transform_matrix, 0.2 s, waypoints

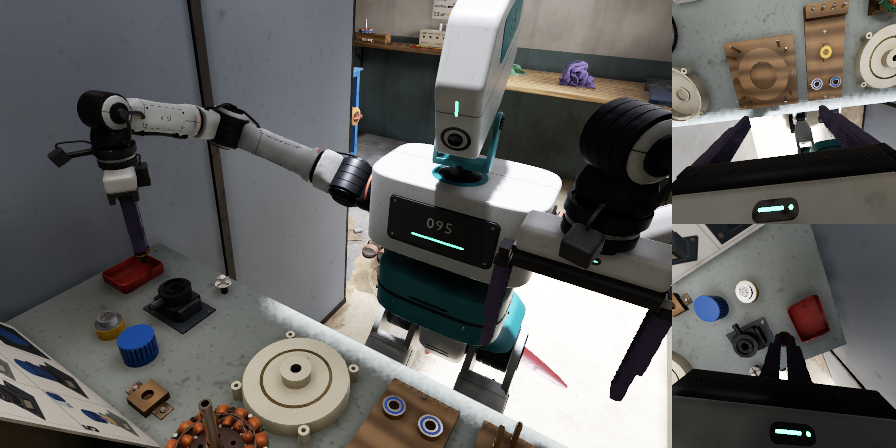R 423 -497 115, 0 1 -100, -57 -82 -1, 11. L 382 220 198, 0 0 -100, 0 -100 0, 128. Base. Camera 805 194 574, -73 -46 -51, -54 84 2
right matrix: 0.824 -0.567 0.001 0.423 -0.567 -0.824 0.009 -0.497 -0.004 -0.008 -1.000 0.115; gripper: 0.011
left matrix: 1.000 0.000 0.000 0.382 0.000 -1.000 -0.001 0.220 0.000 0.001 -1.000 0.198; gripper: 0.128
base: 0.000 0.000 0.000

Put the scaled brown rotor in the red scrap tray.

right matrix: 0.824 -0.567 0.000 0.421 -0.567 -0.824 0.000 -0.534 0.000 -0.001 -1.000 0.090; gripper: 0.000
left matrix: 1.000 0.000 -0.001 0.382 0.000 -1.000 0.000 0.220 -0.001 0.000 -1.000 0.198
